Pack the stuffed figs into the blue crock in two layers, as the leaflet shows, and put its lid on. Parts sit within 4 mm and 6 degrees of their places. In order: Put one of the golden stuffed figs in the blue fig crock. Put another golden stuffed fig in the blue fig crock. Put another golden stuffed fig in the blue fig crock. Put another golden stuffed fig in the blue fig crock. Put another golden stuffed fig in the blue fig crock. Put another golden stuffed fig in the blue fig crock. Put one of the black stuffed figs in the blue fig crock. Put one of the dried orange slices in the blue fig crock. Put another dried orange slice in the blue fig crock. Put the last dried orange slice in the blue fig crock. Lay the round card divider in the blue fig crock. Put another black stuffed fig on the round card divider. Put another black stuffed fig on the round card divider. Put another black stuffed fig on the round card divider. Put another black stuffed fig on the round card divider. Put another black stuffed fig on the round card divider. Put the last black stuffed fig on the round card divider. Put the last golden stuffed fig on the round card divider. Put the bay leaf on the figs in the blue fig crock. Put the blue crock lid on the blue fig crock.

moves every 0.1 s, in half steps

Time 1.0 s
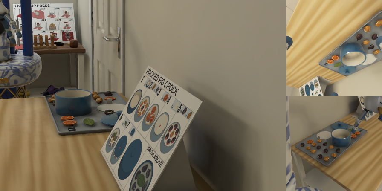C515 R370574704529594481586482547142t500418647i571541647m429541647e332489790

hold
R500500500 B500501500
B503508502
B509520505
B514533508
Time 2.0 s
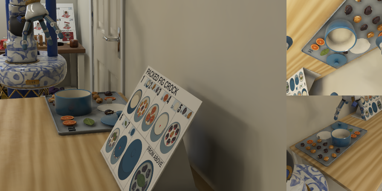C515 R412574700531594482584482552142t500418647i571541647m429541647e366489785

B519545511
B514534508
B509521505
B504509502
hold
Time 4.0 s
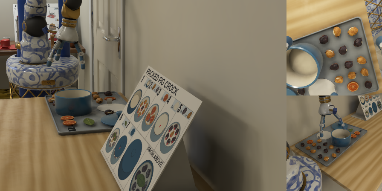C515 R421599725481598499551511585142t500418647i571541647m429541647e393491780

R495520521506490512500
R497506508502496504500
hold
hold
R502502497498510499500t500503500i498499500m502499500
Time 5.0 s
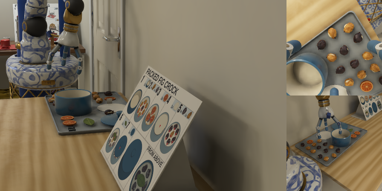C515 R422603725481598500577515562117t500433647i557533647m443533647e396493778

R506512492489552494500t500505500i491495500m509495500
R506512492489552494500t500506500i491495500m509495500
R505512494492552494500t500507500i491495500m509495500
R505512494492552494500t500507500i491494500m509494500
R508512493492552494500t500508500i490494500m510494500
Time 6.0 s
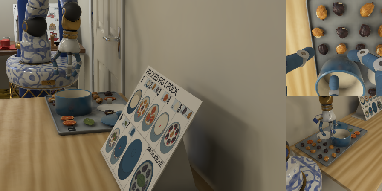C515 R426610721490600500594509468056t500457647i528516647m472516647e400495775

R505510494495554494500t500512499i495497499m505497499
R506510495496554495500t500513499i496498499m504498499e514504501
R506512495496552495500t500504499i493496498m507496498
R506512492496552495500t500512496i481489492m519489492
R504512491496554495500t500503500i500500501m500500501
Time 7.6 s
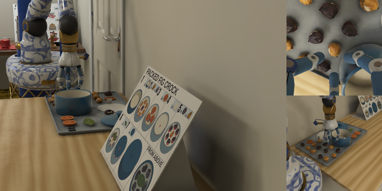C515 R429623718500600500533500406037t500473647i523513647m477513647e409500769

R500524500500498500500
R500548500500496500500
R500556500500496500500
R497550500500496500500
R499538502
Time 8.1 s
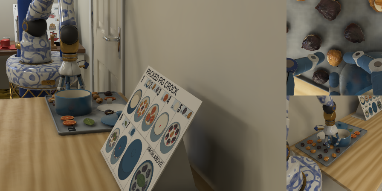C515 R429634718500600500536500407037t500473647i523513647m477513647e412506763

R500526500
R500518500
R500514500
hold
Ri501501500
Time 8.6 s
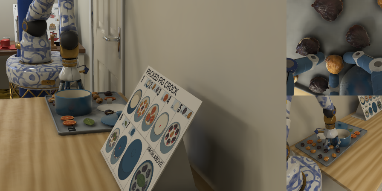C515 R429638718500600500536500407037t500473647i523513646m477513647e414508761

Rm499501500
hold
Rt500503500i498499500m502499500
R500498500t500505500i497498500m504498500
R500492500
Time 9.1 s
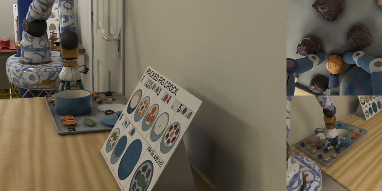C515 R429638718500600500536500407034t500475647i522513646m478512646e414508761

Rt500505500i496498500m504498500
Rt500505500i497498500m504498500
Rt500501500i501500500m501499500
Rt500503498i496498498m504498498
Rt500504497i494497497m505497497
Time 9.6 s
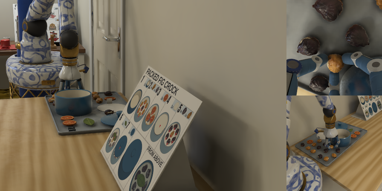C515 R429637718500600500536500407027t500480646i520511646m482511646e413507761

Rt500505498i493496498m506497498
R500494500m505497498
R500470500
R500442500i495497498
R500414500500502500500
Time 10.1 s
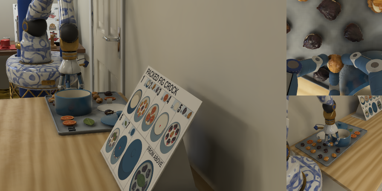C515 R429628718500600500536500407026t500480646i519511646m482510646e411504765

R500402493500506500500
R508424469500530500500
R517454440500556500500e521512495
R523482422502572501500
R524496421500576500500
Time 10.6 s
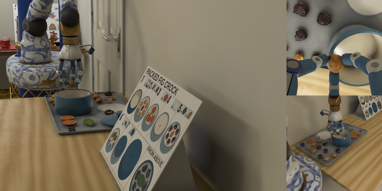C515 R432614706500600501495501400026t500480646i519511646m482510646e411502769

R521506421500576500500
R518514429500568500500
R513532455497544500500
R504544481497518500500
R500532497
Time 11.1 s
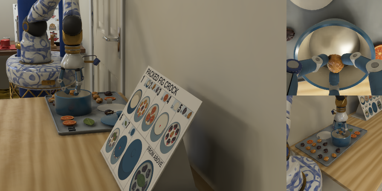C515 R436621693499600501455500411026t500480646i519511646m482510646e420513759

hold
R499500502498500499500
hold
R500502500t500503499m505499498
R498520499t500502499i496497498
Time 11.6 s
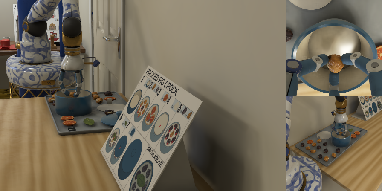C515 R436622693500600500455500411026t500480646i519511646m482511646e420514759

R497538500i497498499m503500499
R497548500t500501500
R499548502i497499499
R500538500m502499500
R500526500i498499499
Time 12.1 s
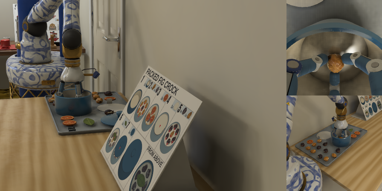C515 R435633693500600500455500411027t500479647i519511647m482511646e422519755

hold
Rm502499499
R500500500
hold
Ri498499499m501500499
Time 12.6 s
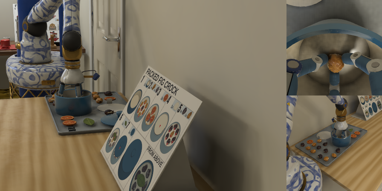C515 R435635693500600500455500411027t500479647i520511647m482511647e422520754

Rt500501500i499500500m501500500
Rt500499500i501500500m499500500
Rt500498500i501501500m499501500
Rt500497500i502501500m498501500
hold
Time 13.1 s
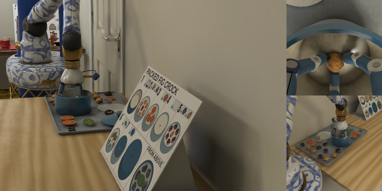C515 R435635693500600500455500411032t500477647i521513647m480512647e422520754

Rt500498500i501500500
Ri499499500
R500496500
R500484500
R500472500500496500500
R500472500500478500500
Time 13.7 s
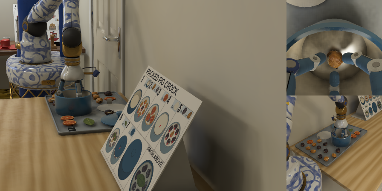C515 R436631693500600500458500409032t500476647i520512647m479513647e422518755

R500478500500458500500
R498486499500442500500
R498492499500436500500
R500492500500432500500e486494495
R500492500500432500500
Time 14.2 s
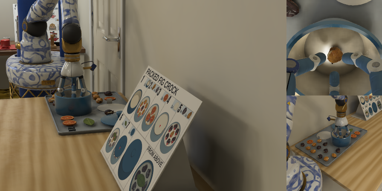C515 R435628693500600500512500401032t500476647i520512647m479513647e417515755

R502494501503438500500
R500496500503450500500
R498496499500470500500
hold
hold
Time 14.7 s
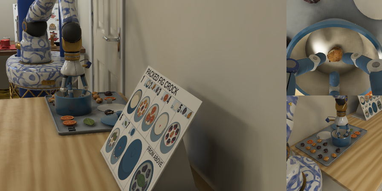C515 R435627693500600500542500409032t500476647i520512647m479513647e414514753

R500500500
Rt500501500
Rt500509500i499500502m501499502
Rt500527499i502504506m500499506
Rt500545491i494500507m505496507
Rt500546483i492499506m502498506
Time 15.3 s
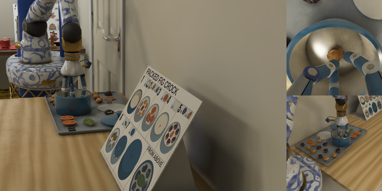C515 R435627693500600500542500409023t500510644i520514654m480511654e414514753

Rt500529486m506496502
hold
Rt500505496m504497500
Rt500504497m503498500
R501502498502500501500m501499500
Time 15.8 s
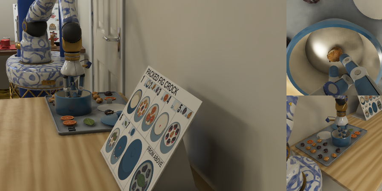C515 R435627693500600500542500409029t500533631i513512656m485508655e414514753

R504516488510502503500
R507528480519506504500
R504526491515504504500
R497516510506500502500
R495506524500494500500
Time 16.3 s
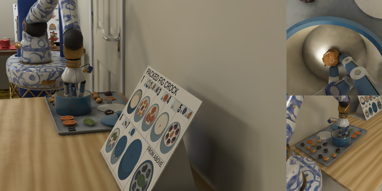C515 R436632693497599510540510409029t500533630i513512656m485508655e416521747

R495502524500490500500
R494500525500490500500
R493498527500494500500
R492498524
R493498520
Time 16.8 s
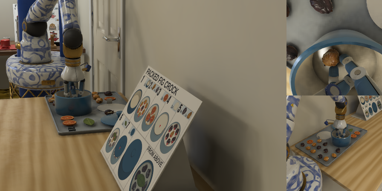C515 R434632699497599510545510411029t500533630i513512656m485508655e415517751

R496500512
hold
hold
hold
R499498502500498500500
R498500506500496500500
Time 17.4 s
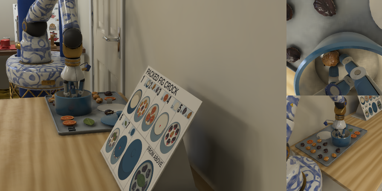C515 R434632700496599510546510412029t500533630i513512656m485508655e415516752

R498500509500496500500
R500498507
R499498504500498500500
R500498500
R503484492
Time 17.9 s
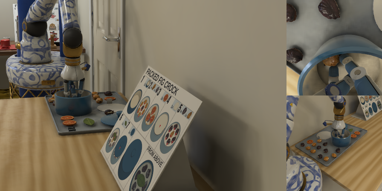C515 R434632702496599509548510413029t500533630i513512656m485508655e415515752

R506466485
R506446475495500496500
R507436468489500494500
R505440469486500495500
R505456476488500496500
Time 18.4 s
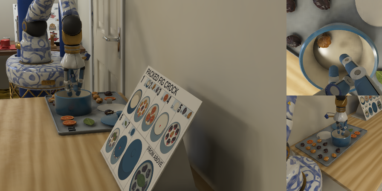C515 R435619695499600503548503412029t500533630i513512656m485508655e411510756

R502478487
hold
R500500500
hold
Ri500501500
Rt500485511i508505501m491505502
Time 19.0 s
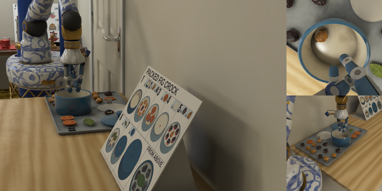C515 R436616693500600500548500412030t500533630i513512656m485508655e411509757

Rt500454524i528514501m473516502
Rt500424524i546523496m456527496
Rt500406506i547523491m456527491
Rt500433495i534517489m467520489
hold
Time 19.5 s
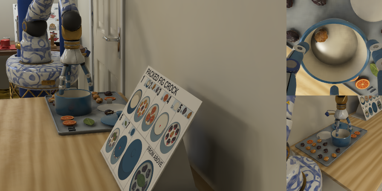C515 R436616693500600500548500412125t500433653i563537650m437537650e411509757

Rt500485494i508504496
hold
R500500500500502500500t500499498i498499500m502499500
R503500510500508500500t500508499i492495500m507495500
R507500520500516500500t500513500i490494500m511494500
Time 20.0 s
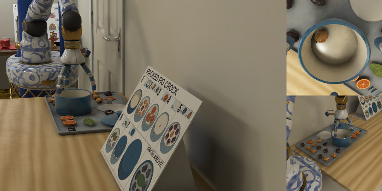C515 R436616694500600501546500411139t500423647i567539647m433539647e411509757

R512500531499526502500t500511500i491494500m510494500
R514500538499534502500t500507500i490494500m510494500
R515500544500538500500t500505500i490494500m510494500
R515500546500540500500t500504500i490495500m510494500
R517500548500540500500t500506500i490495500m510494500
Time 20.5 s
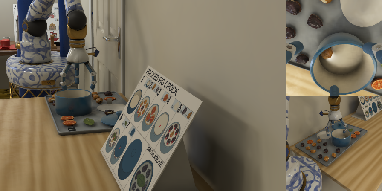C515 R440616704500600500517500401105t500436647i551529647m449529647e414506765

R517502548500540500500t500507500i490494500m510494500
R517502548500540500500t500508500i490494500m510494500
R515500546500540500500t500509500i490494500m510494500e515492536
R517500548502540501500t500509500i490494500m510494500
R517500548502540501500t500509500i489494500m511494500
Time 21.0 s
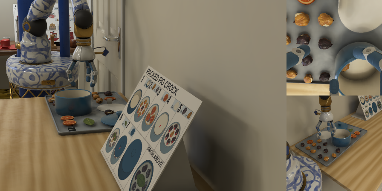C515 R444617716500600500483500401077t500447647i538522647m462522647e417503774

R518502546500538500500t500509500i489494500m511494500
R517502548500540500500t500512500i490494500m510495500
R517502548500540500500t500512500i495497500m505497500
R515500546500540500500t500513500i497498500m503498500
R517500548500540500500t500502499i497498499m503498499
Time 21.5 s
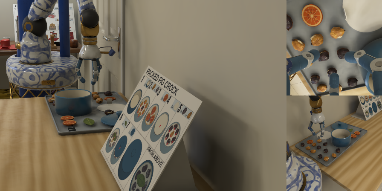C515 R449617730500600500445500416044t500466647i525514647m475514647e419501783

R518502546500538500500t500500499i497498499m503498499
R515512541500534500500t500505500i499500500m501500500
R512522531500528500500t500504500i499499500m501500500
R506526519502518501500t500502500
R502524507t500502500i501500500m499500500
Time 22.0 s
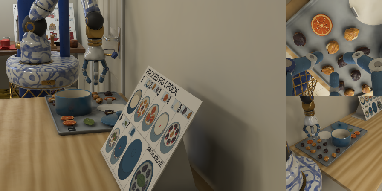C515 R452621739500600500424500435038t500470647i522513646m478513646e422501788

R499514502t500503500
hold
R500500500
hold
R500502500
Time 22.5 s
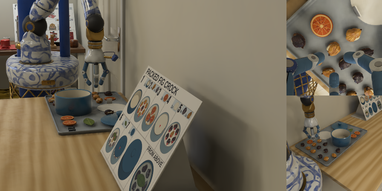C515 R453623739500600500424500435038t500473646i523513647m477513646e423502787

R500518500500504500500
R501536498500508500500
R502546497500508500500
R501546498498508499500
R500542500
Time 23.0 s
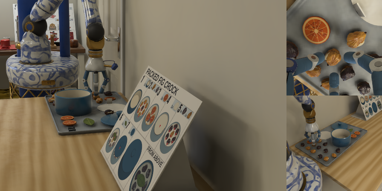C515 R453633739500600500420500440038t500473646i523513647m477513646e428507784

R500536500
R500520500
hold
R499500502
hold
Rt500503500i498499500m502499500
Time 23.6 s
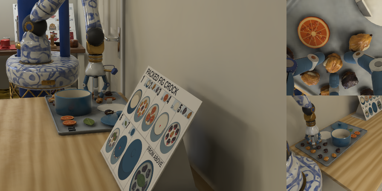C515 R453637739500600500420500440038t500473646i523513647m477513646e430509782

Rt500505500i496498500m504498500
Rt500505500i496498500m504498500
Rt500505500i496498500m504498500
Rt500505500i496498500m504498500
Rt500501500i499500500m501500500
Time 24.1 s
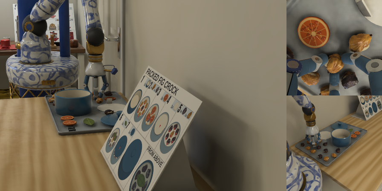C515 R453637739500600500420500440028t500479647i519511647m481511647e430509782

Rt500503499i495497498m505497498
Rt500504498i494496497m506496497
Rt500505498i493496497m507496497
hold
Rt500505498
hold
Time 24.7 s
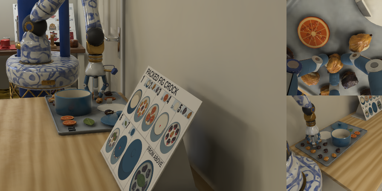C515 R453637739500600500420500440026t500480647i518510646m482511646e430509782

hold
R500470500
R500438500
R498410499
R497402490502498501500
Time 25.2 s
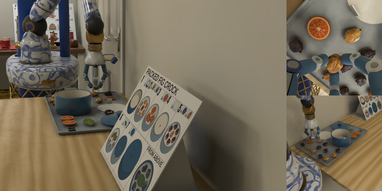C515 R453623739501600499420500440026t500480647i518510646m482511646e424503787

R485424456502492501500
R471456419502488501500
R462484397500484500500
R458496392500482500500
R457500391500482500500
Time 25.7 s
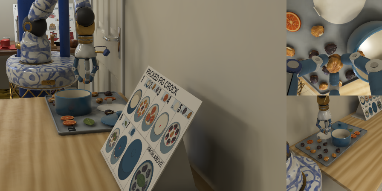C515 R444614716500600501429500430026t500480647i518510646m482511646e419503778

R458502392500484500500e507534433
R460506393498484499500
R464512404498484499500
R475530439
R489544474
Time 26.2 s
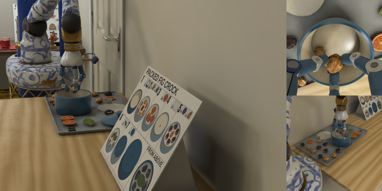C515 R435619693500600501437501422025t500480647i518510646m482511646e420512760

R498532496497498500500
Rm505496498
hold
hold
R502518501i495497498
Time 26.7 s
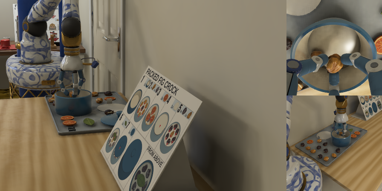C515 R435622693500600500438500422026t500480647i518511646m481510646e421514759

R502538501500502500500t500504499i496497499m504497499
R500550500t500503499i497498499
R500548500m503498499
R500538500i498498499
R500526500t500502499
